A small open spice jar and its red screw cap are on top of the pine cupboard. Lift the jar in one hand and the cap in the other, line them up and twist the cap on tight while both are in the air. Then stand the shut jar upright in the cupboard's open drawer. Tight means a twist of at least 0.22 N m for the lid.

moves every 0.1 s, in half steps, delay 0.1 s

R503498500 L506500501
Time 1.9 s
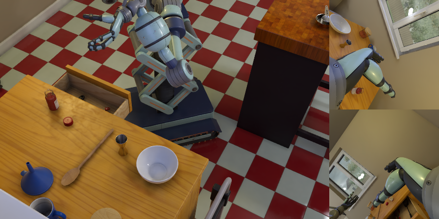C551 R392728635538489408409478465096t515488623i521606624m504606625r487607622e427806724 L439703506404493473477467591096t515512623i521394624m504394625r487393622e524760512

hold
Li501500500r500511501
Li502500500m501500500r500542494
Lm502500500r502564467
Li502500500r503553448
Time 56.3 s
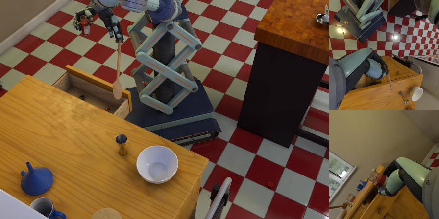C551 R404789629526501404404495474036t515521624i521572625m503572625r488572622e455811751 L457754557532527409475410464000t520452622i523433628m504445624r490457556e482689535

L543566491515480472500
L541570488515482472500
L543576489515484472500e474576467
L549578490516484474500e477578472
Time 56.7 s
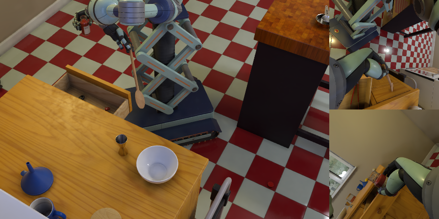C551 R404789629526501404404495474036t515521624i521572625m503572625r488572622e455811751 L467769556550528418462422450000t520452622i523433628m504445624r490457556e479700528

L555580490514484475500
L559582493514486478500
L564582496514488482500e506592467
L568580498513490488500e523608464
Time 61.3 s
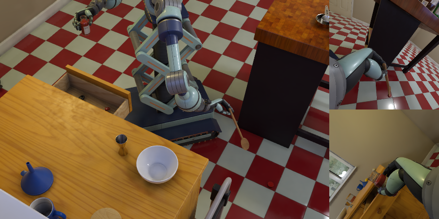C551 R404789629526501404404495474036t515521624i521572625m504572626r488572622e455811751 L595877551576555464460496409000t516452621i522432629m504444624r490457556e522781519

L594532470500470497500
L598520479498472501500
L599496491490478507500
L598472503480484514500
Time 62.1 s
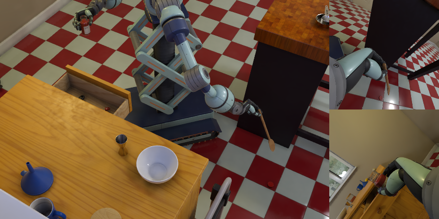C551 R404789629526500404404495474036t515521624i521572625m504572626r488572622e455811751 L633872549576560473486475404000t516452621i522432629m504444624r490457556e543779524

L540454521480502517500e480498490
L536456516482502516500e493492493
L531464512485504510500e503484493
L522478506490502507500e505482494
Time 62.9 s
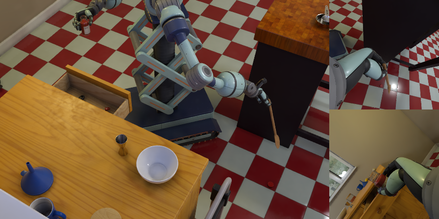C551 R404789629526501404404495474036t515521624i521572625m504572626r488572622e455811751 L642859554566564460488456411000t516452621i522432629m504443624r490457556e546777523

hold
hold
hold
hold
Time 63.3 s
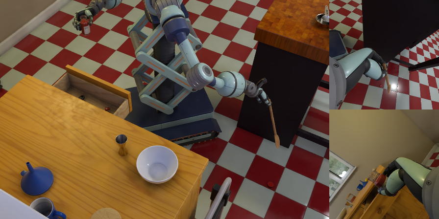C551 R404789629526501404404495474036t515521624i521572625m504572626r488572622e455811751 L642859554566564460488456411000t516452621i522432629m504443624r490457556e546776523

hold
hold
L505502497
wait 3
R504500499 L504504499
R504508499e484508494 L504512499e490500490
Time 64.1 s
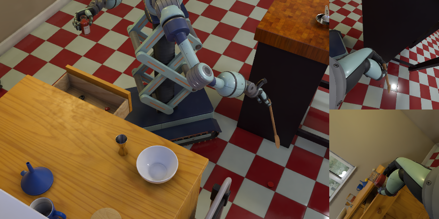C551 R404789629526501404404495474036t515521624i521572625m504572626r488572622e455811751 L642859554566564460488456411000t516452621i522432629m504443624r490457556e546776523

R503516500e484518494 L503520498e490508490
R503524500e482526496 L503528498e489516488
R503528500e482530496 L505532497e490522490
R504536502e483534497 L506540498e490530490
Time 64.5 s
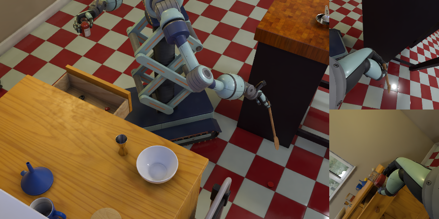C551 R404794629526501404404495474036t515521624i521572625m504572626r488572622e455814751 L642864554566564460488456411000t516452621i522432629m504443624r490457556e546780523

R504542502e483536497 L504546499e490534493
R504550499e483536497 L504552499e491538494
R503546500e485536496 L503548498e490536493
R503538500e484536494 L503542498e490530490
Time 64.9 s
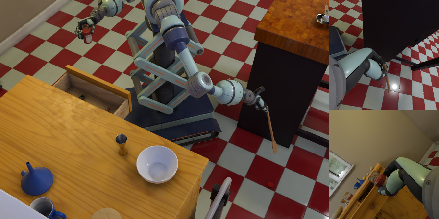C551 R404805629526501404404495474036t515521624i521572625m504572626r488572622e455823752 L642874554566564460488456411000t516452621i522432629m504443624r490457556e546790524

R504534499e484536494 L503540498e490528490
R504536499e484536494 L504540499e491530491
R503538500e485536496 L504542499e490532493
R503536500e485536496 L504540499e491530491
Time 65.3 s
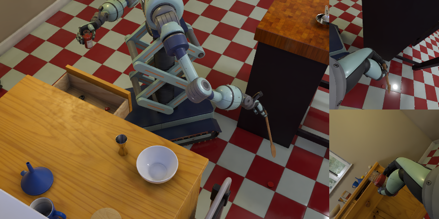C551 R404814629526501404404495474036t515521624i521572625m504572626r488572622e455832752 L642883554566564460488456411000t516452621i522432629m504443624r490457556e546798524

R503538500e485536496 L503540498e491530491
R503536500e485536496 L503540498e490530490
R503536500e485536496 L503540498e490532490
R504538499e485536496 L504542499e491532491
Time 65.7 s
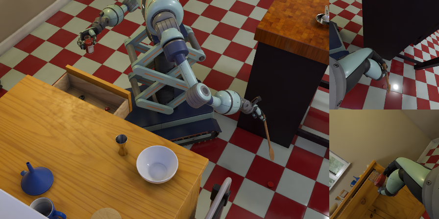C551 R404822629526500404404495474036t515521624i521572625m504572626r488572622e455841752 L642892554566564460488456411000t516452621i522432629m504443624r490457556e546807524

R504538499e485536496 L504542499e491532491
R503536500e485538496 L504540499e491532491
R503538500e485538496 L503542498e491534491
R503540500e487540495 L503542498e491532491
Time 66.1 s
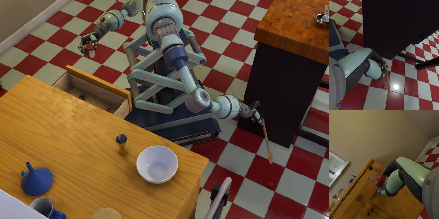C551 R404831629526501404404495474036t515521624i521572625m504572626r488572622e455850752 L642901554566564460488456411000t516452621i522432629m504443624r490457556e546816524

R503540500e487540495 L503544498e491534491
R503542500e487540495 L504544499e493536493
R503540500e487540495 L503542498e491534491
R503538500e487540495 L503540498e491534491
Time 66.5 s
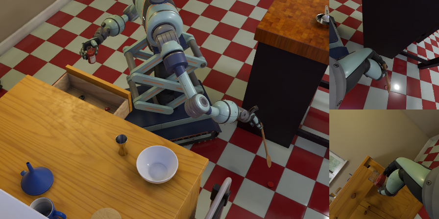C551 R404841629526501404404495474036t515521624i521572625m504572626r488572622e455859752 L642911554566564460488456411000t516452621i522432629m504443624r490457556e546826524

R503542500t502523494e486538498 L503546498e493536493
R502542499e486538498 L504546499e494536495
R502538499e487538495 L504542499e493534493
R504534499e488538497 L504538499e491532491
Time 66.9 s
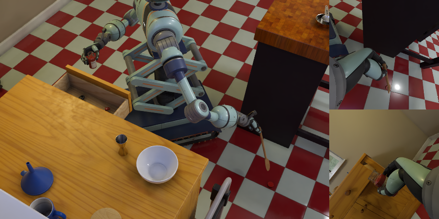C551 R404851629526500404404495474036t516521624i521572625m504572626r488572622e455868752 L642920554566564460488456411000t516452621i522432629m504443624r490457556e546835524

R503538500e489538498 L503542498e493534493
R503538500e488538497 L503542498e493532493
R503536500e488538497 L502540499e493532493
R503538500e488538497 L504540499e493532493
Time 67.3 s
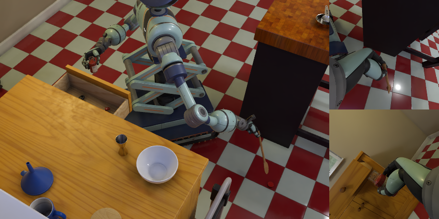C551 R404859629526501404404495474036t516521624i521572625m504572626r488572622e455877752 L642929554566564460488456411000t516452621i522432629m504443624r490457556e546844523

R503536500e489538495 L503538498e493532493
R503530500e489538495 L503532498e491528491
R503522500e488536494 L502526499e492522489
R502516499e489524495 L504518499e494512492
